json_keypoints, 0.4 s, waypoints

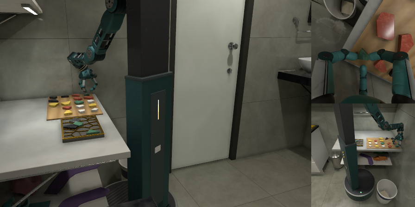R 526 -107 38, -1 0 -100, 44 90 0, 32, tips 0 -24 137, 20 12 137, -21 12 137. Base. Camera -887 925 470, 59 -75 -29, -78 -62 1
{"arm": {"points": [526.4, -106.7, 158.0, 514.3, -130.0, 38.1, 536.8, -83.6, 37.9], "thumb": [0.0, -24.4, 136.8], "index": [20.5, 11.8, 136.6], "middle": [-21.0, 12.1, 136.8]}, "base": [0.0, 0.0, 0.000]}

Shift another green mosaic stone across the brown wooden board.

{"arm": {"points": [527.3, -107.6, 138.2, 516.0, -130.5, 18.2, 539.3, -84.4, 18.3], "thumb": [0.0, -22.8, 136.8], "index": [19.0, 11.5, 136.7], "middle": [-19.6, 10.9, 136.8]}, "base": [0.1, 0.0, 0.000]}
